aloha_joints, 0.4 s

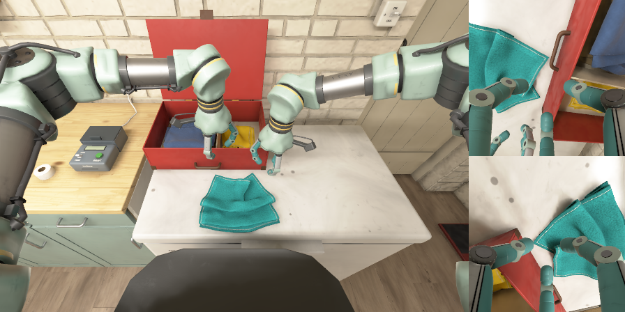R joints 106 25 -121 100 -97 71 100, 501 -105 120, 0 7 -100, -62 78 5, 39, tips 0 -28 146, 24 14 147, -24 14 146. L joints 99 20 -98 96 -119 99 90, 524 54 179, 11 0 -99, 71 70 8, 51, tips 0 33 147, 30 -17 147, -29 -17 147. Torso joints 416. Base. Head 0 48. Camera 106 0 599, 66 0 -75, 0 -100 0
[1.728, 0.350, -1.718, 1.671, -2.069, 1.720, 1.567, 0.36, 0.000, 0.033, 0.147, 0.030, -0.017, 0.147, -0.029, -0.017, 0.147, 1.856, 0.430, -2.112, 1.741, -1.689, 1.245, 1.741, 0.28, 0.000, -0.028, 0.146, 0.024, 0.014, 0.147, -0.024, 0.014, 0.146, 0.416, 0.000, 0.000, 0.000, 0.001, 0.839]

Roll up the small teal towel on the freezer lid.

[1.640, 0.388, -1.671, 1.673, -2.064, 1.704, 1.754, 0.20, 0.000, 0.022, 0.144, 0.017, -0.009, 0.143, -0.016, -0.009, 0.143, 1.816, 0.396, -2.101, 1.701, -1.698, 1.226, 1.812, 0.28, 0.000, -0.027, 0.146, 0.024, 0.015, 0.146, -0.024, 0.014, 0.146, 0.416, 0.000, 0.000, 0.000, 0.001, 0.838]
